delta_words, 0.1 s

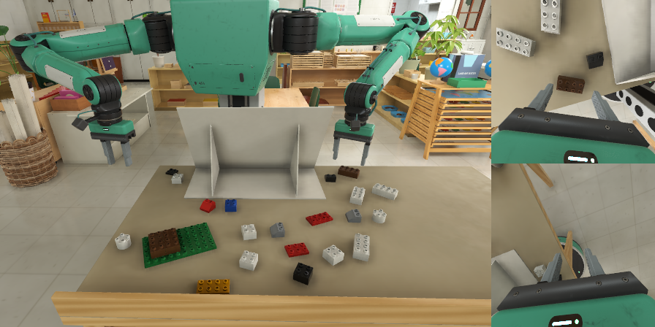R -376 364 751, 0 100 1, -98 0 22, 46. L 336 410 844, 0 100 0, -85 0 52, 78. Base. Camera 1211, -1 45 89, 100 1 0

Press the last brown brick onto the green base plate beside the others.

R right 0 tipaway 0 L right 0 B500500500
